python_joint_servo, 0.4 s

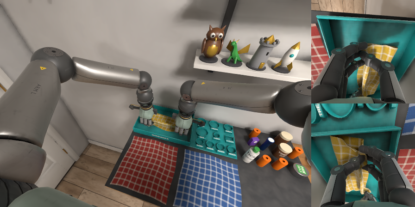R joints 96 1 -116 75 -64 4 -14, 586 25 42, 14 0 -99, -99 0 -14, 0, tips 0 -5 142, 23 0 143, 0 12 147, -23 -1 143. L joints 99 34 -120 93 -61 -1 -31, 588 215 39, 14 0 -99, 99 0 14, 0, tips 0 1 141, 23 0 143, 0 -10 147, -23 0 143. Torso joints 789. Base. Camera 135 27 650, 69 22 -69, 31 -95 0
right.servo_j([1.674, 0.010, -2.031, 1.316, -1.109, 0.075, -0.238])
right.gripper.move(0.000)
right.move_thumb(0.000, -0.005, 0.142)
right.move_index(0.023, 0.000, 0.143)
right.move_middle(0.000, 0.012, 0.147)
right.move_ring(-0.023, -0.001, 0.143)
left.servo_j([1.727, 0.593, -2.096, 1.627, -1.056, -0.019, -0.549])
left.gripper.move(0.000)
left.move_thumb(0.000, 0.001, 0.141)
left.move_index(0.023, 0.000, 0.143)
left.move_middle(0.000, -0.010, 0.147)
left.move_ring(-0.023, 0.000, 0.143)
torso.move(0.789)
base.move(0.000, 0.000, 0.000)

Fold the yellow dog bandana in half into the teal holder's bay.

right.servo_j([1.705, 0.037, -2.028, 1.419, -1.090, -0.057, -0.173])
right.move_thumb(0.000, 0.005, 0.137)
right.move_middle(0.000, 0.001, 0.143)
right.move_ring(-0.023, -0.002, 0.143)
left.servo_j([1.750, 0.648, -2.091, 1.733, -1.012, -0.163, -0.516])
left.move_thumb(0.000, -0.007, 0.137)
left.move_index(0.023, 0.001, 0.143)
left.move_middle(0.000, 0.002, 0.142)
